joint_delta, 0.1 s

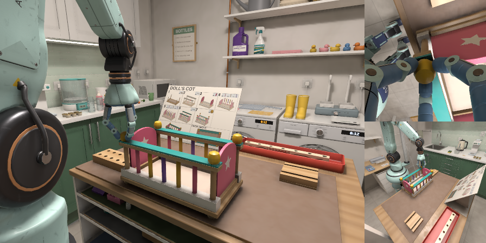R joints -25 0 127 -3 48 74, 312 142 169, 0 0 -100, 68 -73 0, 21, tips 0 -18 147, 16 9 146, -16 10 146. Torso joints 307. Base. Camera -90 -329 354, 81 54 -24, 55 -84 -1

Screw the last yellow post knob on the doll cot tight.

R500498501500502612485t500514493i485492492m513486492
